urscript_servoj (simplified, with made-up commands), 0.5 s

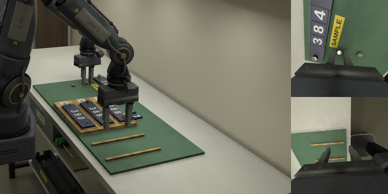R joints -25 13 -48 118 -12 46 76, 350 -337 140, 0 0 -100, -100 -1 0, 60. L joints 19 47 4 82 -30 50 -77, 532 344 25, 0 0 -100, -98 -18 0, 24. Torso joints 469. Base. Camera -213 -1474 726, 46 81 -36, 88 -48 6
right: servoj([-0.4380, 0.2299, -0.8421, 2.0632, -0.2159, 0.8018, 1.3258])
right: rq_move(116)
left: servoj([0.3291, 0.8153, 0.0731, 1.4270, -0.5211, 0.8705, -1.3403])
left: rq_move(200)
set_torso([0.469])
set_base([0.000, 0.000, 0.0000])

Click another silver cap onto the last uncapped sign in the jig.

left: servoj([0.3328, 0.8052, 0.0809, 1.4262, -0.5118, 0.8834, -1.3488])
left: rq_move(255)
set_base([0.000, 0.000, -0.0003])
